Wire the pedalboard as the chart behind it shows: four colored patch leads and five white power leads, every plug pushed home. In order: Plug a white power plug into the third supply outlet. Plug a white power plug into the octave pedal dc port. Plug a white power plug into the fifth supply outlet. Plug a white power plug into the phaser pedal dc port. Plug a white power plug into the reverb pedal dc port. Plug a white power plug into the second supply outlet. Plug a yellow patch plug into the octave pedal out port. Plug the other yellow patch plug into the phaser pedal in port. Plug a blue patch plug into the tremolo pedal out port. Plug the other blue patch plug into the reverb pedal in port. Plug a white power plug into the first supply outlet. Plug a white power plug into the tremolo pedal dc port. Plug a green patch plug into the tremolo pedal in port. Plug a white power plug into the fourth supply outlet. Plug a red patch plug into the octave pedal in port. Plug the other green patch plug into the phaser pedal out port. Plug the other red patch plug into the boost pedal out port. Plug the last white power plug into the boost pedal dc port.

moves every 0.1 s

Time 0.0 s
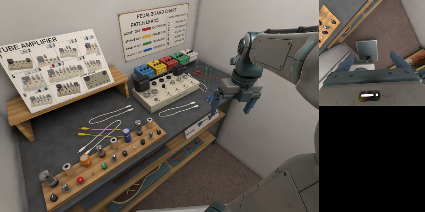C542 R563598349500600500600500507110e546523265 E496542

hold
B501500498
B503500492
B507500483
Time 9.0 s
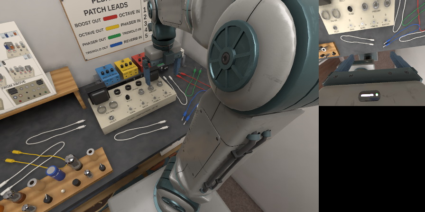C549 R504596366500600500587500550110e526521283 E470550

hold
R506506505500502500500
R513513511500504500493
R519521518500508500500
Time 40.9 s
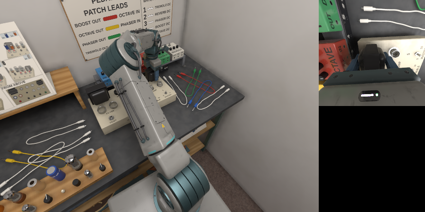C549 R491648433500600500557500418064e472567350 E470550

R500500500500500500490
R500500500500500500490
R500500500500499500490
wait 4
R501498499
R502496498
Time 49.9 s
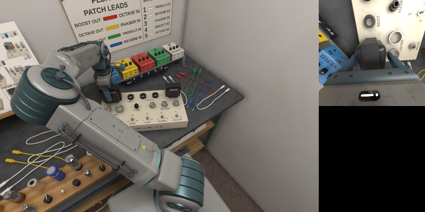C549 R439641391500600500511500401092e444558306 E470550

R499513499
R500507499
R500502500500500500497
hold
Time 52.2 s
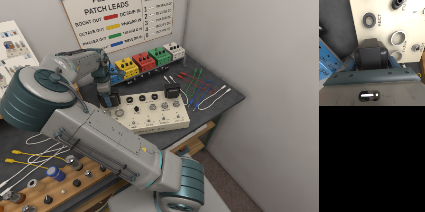C549 R440644382500600500519500402076e447555300 E470550

R516489475501498500500
R518490475501497499500e507486479
R519490474501497499500e508486479
R518491473501496500500e510485479
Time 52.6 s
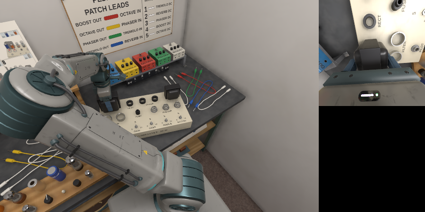C549 R441644375500600499526500404075e449551294 E470550

R519491472501496500500
R520491471501495499500
R518492473500496500500
R519492474501496500500
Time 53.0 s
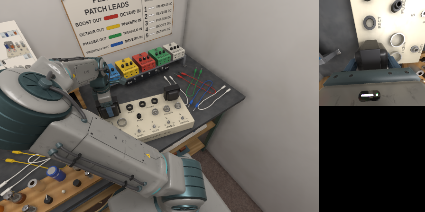C549 R443644366500600500535500406076e452547287 E470550

R519493472500495500500
R520493471500495500500
R519493473501495500500
R519494472501495500500
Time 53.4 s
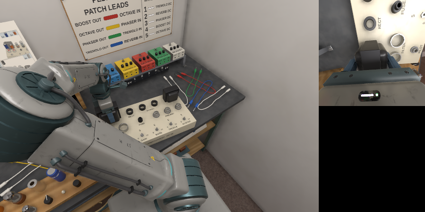C549 R445644358499600500544500410076e457542281 E470550

R519494472500495499500
R519494474501495500500
R518495475500496500500
R517495478500497500500
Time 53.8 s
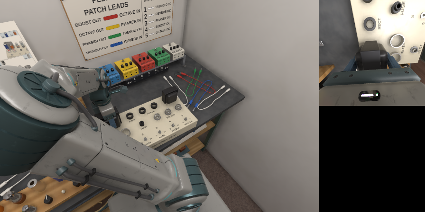C549 R447644350500600499551500414076e461538277 E470550

R516495482501498500500
R515495484501498500500
R514495485500499500500
R513495489
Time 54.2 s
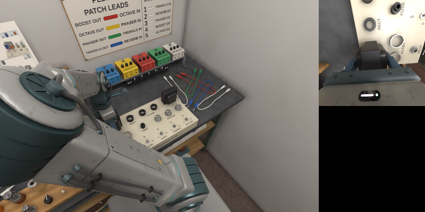C549 R448644346500600500555500416076e465536274 E470550

R512495491500501501500e507496493
hold
hold
hold
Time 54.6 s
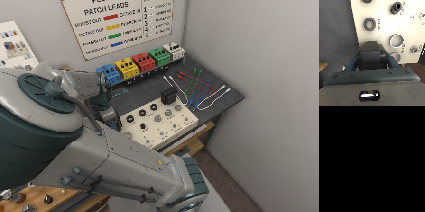C549 R449643346500600499556500417076e465536273 E470550

R505498497501501500500
R501501499501501500514
R500501499
R499501500501500500500
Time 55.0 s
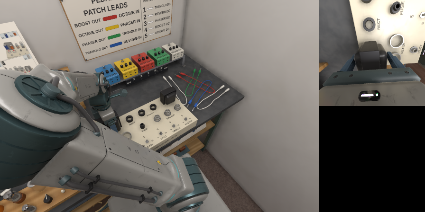C549 R447644346500600500555500417090e463537274 E470550

hold
hold
hold
R501498500
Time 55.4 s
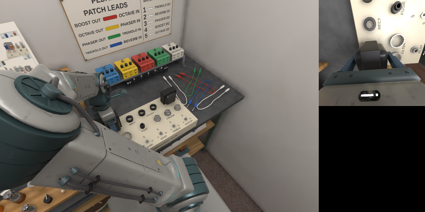C549 R447644346500600500556500417090e462537274 E470550

R501490500
R500481500
R499470499
R497462500500500500494
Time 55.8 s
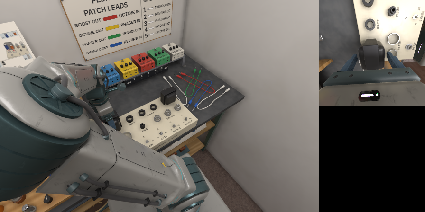C549 R447634346500600500556500417090e467534271 E470550

R484461503501501499500
R468466507502502497486
R455481510503504494500
R449497512504505493483
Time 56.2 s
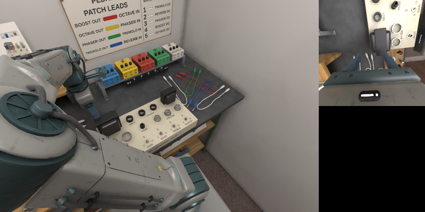C549 R433622349506600504552500414056e463537268 E470550

R449514512505505492500
R454527511505505491484e450546504
R459536510505506491500
R464541509505506491490
